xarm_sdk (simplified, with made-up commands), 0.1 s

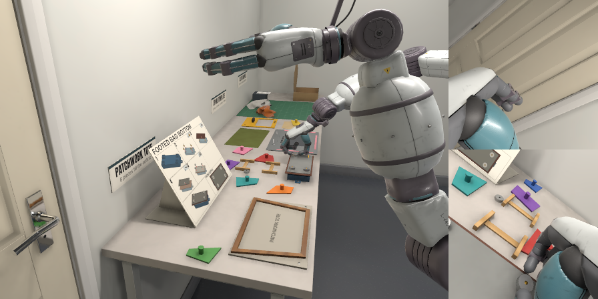R 748 -441 50, 0 -1 -100, 100 8 0, 14, tips 24 34 133, 26 82 135, 9 54 92. L 839 366 588, 89 -45 -9, -43 -88 19, 119, tips 21 14 152, 30 -130 154, 6 -130 154. Base. Camera 672 1017 636, 26 -89 -36, -96 -28 -1
right.set_servo_cartesian([748.0, -440.7, 50.1, -179.8, 0.4, 94.8])
right.set_gripper_position(101)
right.move_thumb(23.9, 33.6, 132.9)
right.move_index(26.0, 82.3, 134.9)
right.move_middle(8.7, 54.0, 92.4)
left.set_servo_cartesian([838.6, 365.8, 588.0, 114.5, -77.7, 38.9])
left.set_gripper_position(850)
left.move_thumb(21.4, 13.5, 151.9)
left.move_index(29.9, -129.6, 153.6)
left.move_middle(5.8, -130.1, 154.5)
base.move(0.0, 0.0, 0.0)

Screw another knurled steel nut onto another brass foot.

right.set_servo_cartesian([749.4, -440.7, 51.1, -180.0, -0.2, 105.8])
right.move_thumb(24.0, 33.3, 132.8)
right.move_index(26.2, 82.5, 134.8)
right.move_middle(8.8, 53.9, 92.5)
left.set_servo_cartesian([839.0, 365.9, 587.7, 114.6, -77.7, 38.9])
left.move_thumb(21.3, 13.5, 151.9)
left.move_index(29.9, -129.5, 153.6)
left.move_middle(5.8, -130.0, 154.5)
